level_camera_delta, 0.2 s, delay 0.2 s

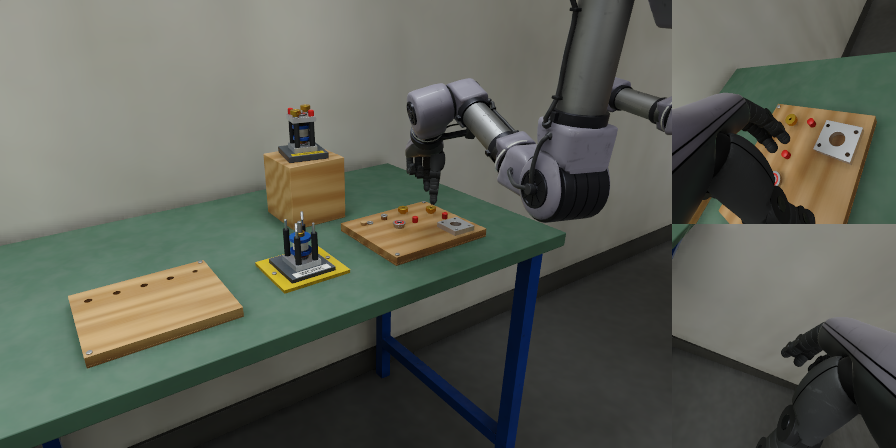R 570 420 1344, 20 97 10, -17 -7 98, 96, tips 15 -12 123, 26 105 124, 5 106 125, -16 106 122, -40 102 103. L 197 384 1054, 2 100 -3, -12 -2 -99, 70, tips 15 -4 124, 24 -90 126, 5 -90 126, -11 -40 66, -27 -37 60. Base. Camera 1365, -1 40 92, 100 3 0

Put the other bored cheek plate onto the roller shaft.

R500500500500500500500 L546540533503576501503t500502500i500500500m500499500r500500500l500500499 B500500500
